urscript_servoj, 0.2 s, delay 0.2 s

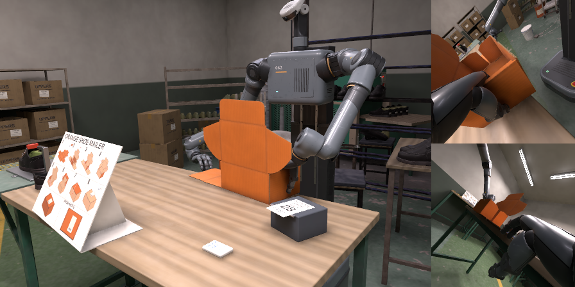R joints -16 29 16 76 122 -82 -108, 372 -331 751, 41 62 -66, 36 56 75, 76, tips 17 1 124, 28 93 125, 6 93 124, -17 94 121. L joints 79 55 -127 74 -7 45 57, 531 190 815, 0 0 -100, 16 99 0, 4, tips 17 -38 123, 25 -58 123, 6 -59 124, -14 -59 120. Torso joints 696. Base. Camera 1584 755 1239, -75 -63 -21, -64 77 -4
servoj([-0.2792, 0.5056, 0.2790, 1.3256, 2.1265, -1.4336, -1.8935]) # right
rq_move(54) # right
set_thumb([0.017, 0.001, 0.124]) # right
set_index([0.028, 0.093, 0.125]) # right
set_middle([0.006, 0.093, 0.124]) # right
set_ring([-0.017, 0.094, 0.121]) # right
servoj([1.3850, 0.9516, -2.2250, 1.2868, -0.1140, 0.7862, 0.9919]) # left
rq_move(245) # left
set_thumb([0.017, -0.038, 0.123]) # left
set_index([0.025, -0.058, 0.123]) # left
set_middle([0.006, -0.059, 0.124]) # left
set_ring([-0.014, -0.059, 0.120]) # left
set_torso([0.696])
set_base([0.000, 0.000, 0.0000])

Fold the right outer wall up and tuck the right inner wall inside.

servoj([-0.0759, 0.4475, 0.2340, 0.9965, 2.0990, -1.6013, -2.0545]) # right
set_thumb([0.017, 0.000, 0.125]) # right
servoj([1.3740, 0.9449, -2.2228, 1.2733, -0.1082, 0.7941, 0.9847]) # left
rq_move(255) # left
set_thumb([0.021, -0.062, 0.113]) # left
set_index([0.024, -0.047, 0.119]) # left
set_middle([0.006, -0.053, 0.122]) # left
set_base([0.000, 0.000, 0.0001])
